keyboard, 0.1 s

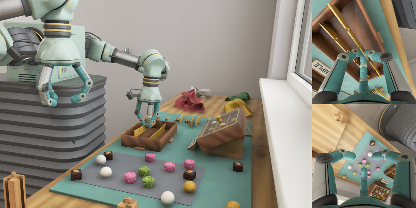R -216 154 646, 1 100 1, 23 -1 97, 44, tips 0 -30 132, 26 15 132, -26 15 132. L -23 320 1050, -6 100 -3, -94 -5 35, 2, tips 0 10 147, 7 -5 146, -7 -5 147. Base. Camera 384, 1 22 97, 100 -4 0

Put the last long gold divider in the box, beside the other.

L> d1 s1 x1
